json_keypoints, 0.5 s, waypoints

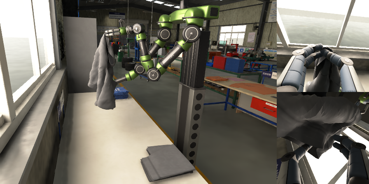R 665 -153 382, 29 73 62, -35 -52 78, 52, tips 0 -34 145, 12 34 147, -12 34 147. L 620 -34 770, 98 -2 -17, -3 -100 0, 0, tips 0 3 140, 12 -8 145, -12 -6 144. Base. Camera 813 1371 746, -29 -91 -28, -96 29 3
{"right": {"points": [630.3, -241.1, 308.5, 677.7, -134.7, 354.3, 652.5, -171.7, 410.3], "thumb": [0.0, -34.4, 145.2], "index": [11.5, 34.4, 146.6], "middle": [-11.5, 34.4, 146.6]}, "left": {"points": [501.5, -31.1, 791.0, 619.4, -44.1, 770.2, 619.9, -24.1, 770.3], "thumb": [0.0, 2.6, 140.0], "index": [11.5, -8.2, 144.9], "middle": [-11.5, -6.0, 144.3]}, "base": [0.0, 0.0, 0.000]}

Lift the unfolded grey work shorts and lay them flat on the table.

{"right": {"points": [629.9, -236.2, 329.3, 674.8, -133.4, 380.8, 654.5, -163.2, 425.7], "thumb": [0.0, -30.4, 145.8], "index": [11.5, 29.2, 146.5], "middle": [-11.5, 29.1, 146.5]}, "left": {"points": [501.3, -31.2, 791.2, 619.3, -44.2, 770.7, 619.8, -24.2, 770.7], "thumb": [0.0, -15.6, 128.5], "index": [11.5, 11.6, 134.5], "middle": [-11.5, 11.8, 134.7]}, "base": [0.0, -0.1, 0.000]}
